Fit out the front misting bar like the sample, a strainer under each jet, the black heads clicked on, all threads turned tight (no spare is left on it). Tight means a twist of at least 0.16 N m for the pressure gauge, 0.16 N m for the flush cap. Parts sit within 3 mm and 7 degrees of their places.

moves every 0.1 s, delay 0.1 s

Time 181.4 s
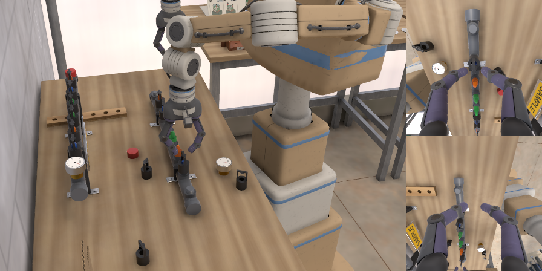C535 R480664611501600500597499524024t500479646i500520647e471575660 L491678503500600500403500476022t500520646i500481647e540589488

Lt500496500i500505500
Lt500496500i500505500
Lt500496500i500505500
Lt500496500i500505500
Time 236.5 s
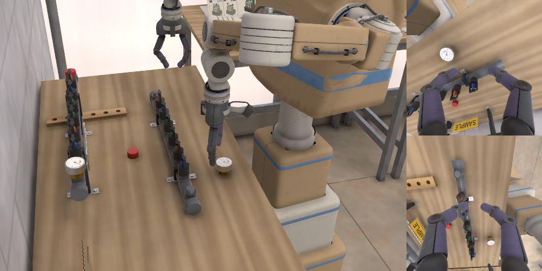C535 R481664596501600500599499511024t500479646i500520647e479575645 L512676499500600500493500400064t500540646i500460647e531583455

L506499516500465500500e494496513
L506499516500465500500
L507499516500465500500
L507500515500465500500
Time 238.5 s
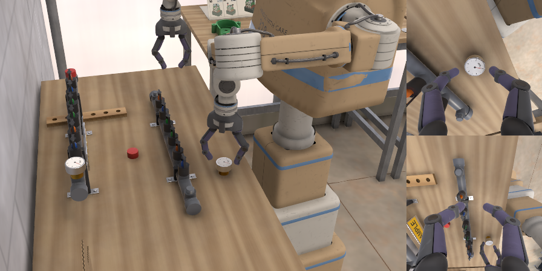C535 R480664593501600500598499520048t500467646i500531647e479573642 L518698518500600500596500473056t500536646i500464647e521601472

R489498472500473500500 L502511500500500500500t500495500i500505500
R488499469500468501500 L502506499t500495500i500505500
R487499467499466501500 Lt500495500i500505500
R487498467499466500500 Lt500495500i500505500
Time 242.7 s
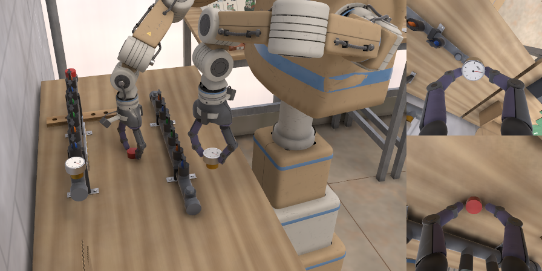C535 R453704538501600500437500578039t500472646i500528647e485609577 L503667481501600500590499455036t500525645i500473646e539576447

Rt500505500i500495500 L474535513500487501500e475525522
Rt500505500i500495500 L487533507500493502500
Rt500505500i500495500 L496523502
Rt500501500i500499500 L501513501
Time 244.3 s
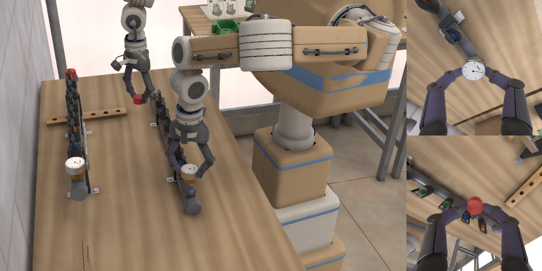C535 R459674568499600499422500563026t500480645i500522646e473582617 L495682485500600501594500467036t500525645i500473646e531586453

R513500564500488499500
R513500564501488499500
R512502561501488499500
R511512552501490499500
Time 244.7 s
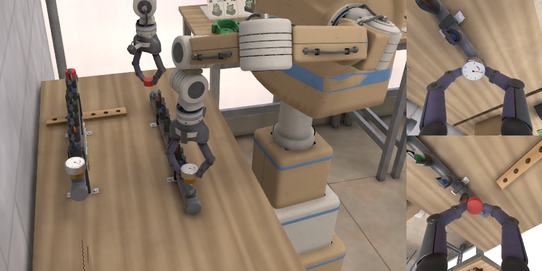C535 R463674595500600499412500548026t500480645i500522646e476582643 L496681485500600500594500467036t500525645i500473646e531586453

R509521540501493499500
R505523523501496499500e502512513 Lt500475490i500540481
R503520509501498500500
R502511502
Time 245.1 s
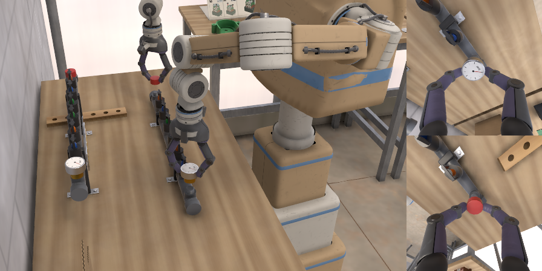C535 R466684607501600499409501541026t500480645i500522646e478587652 L495681485500600500594500467036t500525645i500473646e531586453

hold
hold
hold
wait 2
R501499498 L502499499
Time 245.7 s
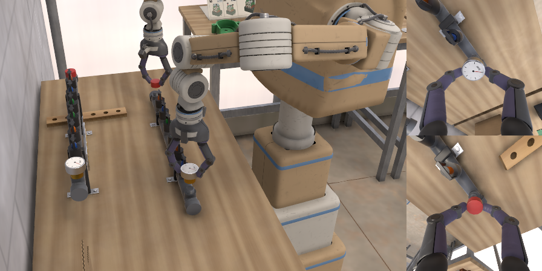C535 R466685607500600500409500541026t500480645i500522646e478588652 L495681485500600500594500467036t500525645i500473646e531586453

R501499497 L502499498
R501498497
hold
L502499499
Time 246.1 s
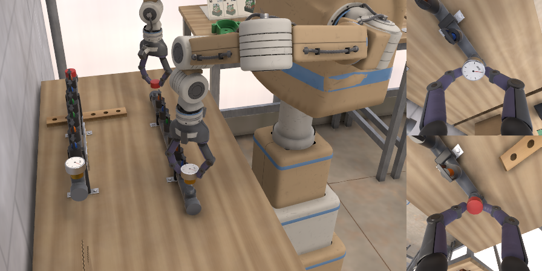C535 R465685606501600500409501541026t500480645i500522646e477587651 L496682485500600500594500467036t500525645i500473646e531586453

hold
R501500500 L501500499
R502505500500499500500 L501505498500501499500
R503510499500498500500 L501510498499503499500
R503511499500498501500 L501511498
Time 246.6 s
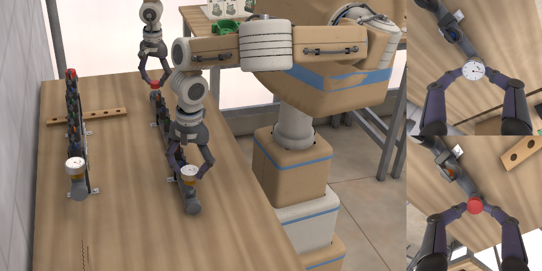C535 R466687606501600500409501541026t500480645i500522646e477589650 L496684484501600500594499466036t500525645i500473646e531588453

R502509500 L501509499500501501500
R502507500 L502508500
R501506500 L502506499
R501503499 L501503499
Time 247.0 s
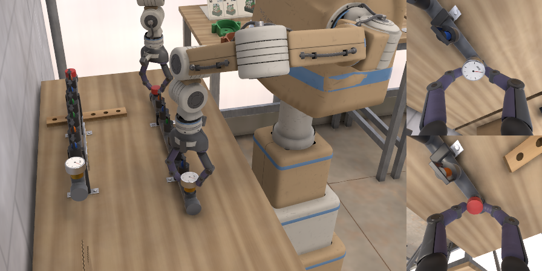C535 R466691606500600500408500539026t500480645i500522646e476592650 L495688484500600500593499464036t500525645i500473646e530590453

R501500499
hold
hold
R501500499500523500500 L501501500500524500500
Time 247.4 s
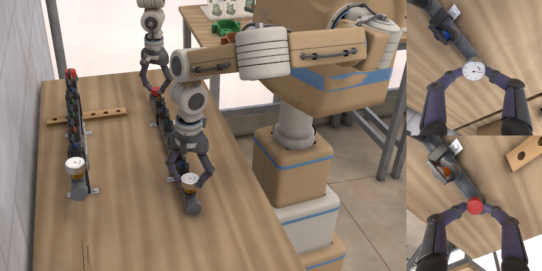C535 R466692606500600500408500539026t500480645i500522646e476592650 L495688484500600500593500464035t500525645i500473646e530590453

R501500498500546500500 L500502500500548500500e497492508
R501500498499555500500 L500502501500558500500
R501500499499555500500e500504500 L500501501500558500500
R501500499500556500500 L501501501500559500500e497498506
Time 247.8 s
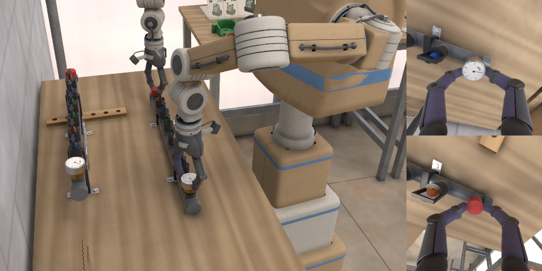C535 R466692606500600499459500591026t500480645i500522646e476594651 L495688484500600500541500409035t500525645i500473646e529586456

R501500499500556500500 L501501501500559500500
R501500499500556500500 L501502501500558500500e498502503
R501500499500556500500 L501501501499558500500e499504500
R500500499500556500500 L502501500500559500500
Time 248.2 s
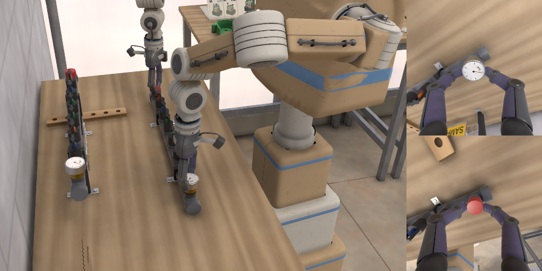C535 R466692606500600500540500592026t500480645i500522646e476595651 L495688485500600500457500410035t500525645i500473646e529586457

R500500499500556500500 L502502500500559500500e499502501
R501500499500557500500 L502501500500560501500
R501500499500557500500 L502501499500560501500e499503501
R501500500500556500500 L502501499500558500500
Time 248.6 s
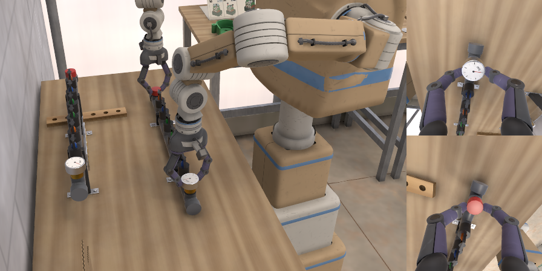C535 R465692606500600500594500533026t500480645i500522646e476598652 L495688486500600500403500476035t500525645i500473646e529586457

R501500500500556500500 L502501499500558500500e499504500
R501500500500556500500 L502501498500558501500
R501500500500557500500e500502499 L502501498500560501500e500503499
R501500500500557500500 L502501498500560501500
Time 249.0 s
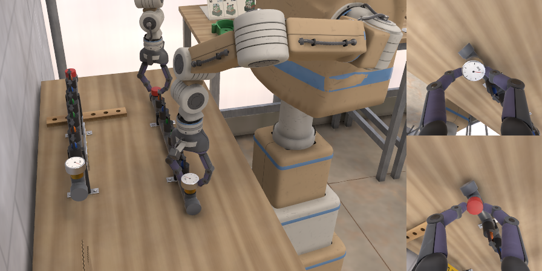C535 R465692606500600500588500453026t500480645i500522646e476599652 L496688486500600500418500557035t500525645i500473646e529585457

R502499499500557500500 L501501498500560501500e500503499
R502500499500556500500 L501501498500558501500e500504498
R502500499500557500500e499498498 L501501497500560500500e500503498
R502499499500556500500 L500501498500559500500e499504500
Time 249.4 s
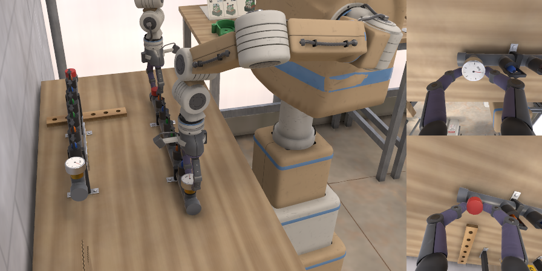C535 R465692607500600500524500403026t500480645i500522646e477599653 L497688485500600500493500600035t500525645i500473646e530585456

R502500499500556500500 L500501498500558500500
R502500499500557500500e499503500 L500501498501560500500
R502499499500557500500 L499501498501556500500
R502500499500556500500e499499498 L500501499500535501500e498497505
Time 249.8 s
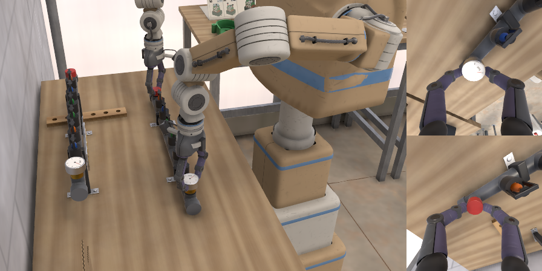C535 R466692607500600500445500416026t500480645i500522646e477600653 L496689484501600500569499572035t500525645i500473646e529583457

R502500499500557500500e498496498 L500501500500514501500
R502499498500556500500
R501500498500553500500
R501500499500534500500
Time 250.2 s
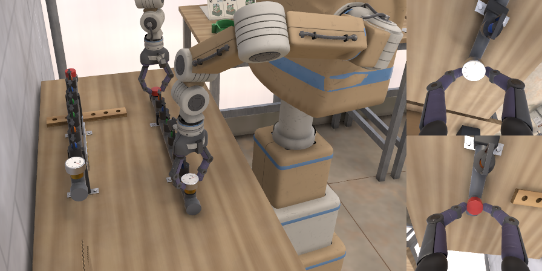C535 R466692606500600500402500482026t500480645i500522646e477600653 L496689484501600500578500563035t500526645i500474646e529583458

hold
R501499499500503500500
hold
hold
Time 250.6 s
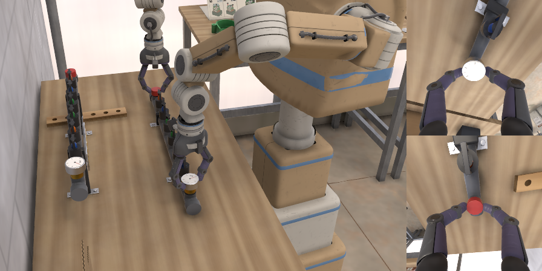C535 R466692606500600500400500493027t500479645i500522646e477600653 L496689484500600500578500563036t500526645i500473646e529583458

Rt500519492i500470487 Lt500480493i500530488
Rt500507498i500489497 Lt500493498i500511497
Rt500499500i500501500 Lt500501500i500499500
Rt500497500i500503500 Lt500503500i500497500
Rt500496500i500505500 Lt500504500i500495500
Lt500506500i500494500
R502499500t500498500i500502500 Lt500506501i500496501
